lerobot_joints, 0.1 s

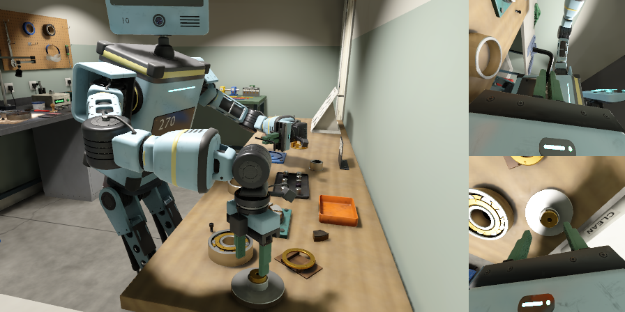R joints 94 50 -79 65 -98 86 -47, 576 -442 74, 1 1 -100, 88 -48 0, 64. L joints 60 43 -48 92 -34 77 5, 418 118 183, -36 -93 0, 1 0 100, 6. Torso joints 468. Base. Camera 773 -982 478, -38 87 -30, 92 40 0
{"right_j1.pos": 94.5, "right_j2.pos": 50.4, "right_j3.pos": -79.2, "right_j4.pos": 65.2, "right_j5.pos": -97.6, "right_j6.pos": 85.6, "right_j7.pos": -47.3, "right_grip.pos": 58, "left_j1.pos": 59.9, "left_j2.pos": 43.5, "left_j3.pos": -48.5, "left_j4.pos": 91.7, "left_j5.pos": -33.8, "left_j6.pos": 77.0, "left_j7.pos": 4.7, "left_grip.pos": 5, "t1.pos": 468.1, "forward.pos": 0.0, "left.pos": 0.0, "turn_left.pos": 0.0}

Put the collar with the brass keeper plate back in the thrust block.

{"right_j1.pos": 94.1, "right_j2.pos": 49.7, "right_j3.pos": -79.3, "right_j4.pos": 64.0, "right_j5.pos": -97.8, "right_j6.pos": 85.0, "right_j7.pos": -47.6, "right_grip.pos": 58, "left_j1.pos": 59.9, "left_j2.pos": 43.5, "left_j3.pos": -48.5, "left_j4.pos": 91.7, "left_j5.pos": -33.8, "left_j6.pos": 77.0, "left_j7.pos": 4.7, "left_grip.pos": 0, "t1.pos": 468.1, "forward.pos": 0.0, "left.pos": 0.0, "turn_left.pos": 0.0}
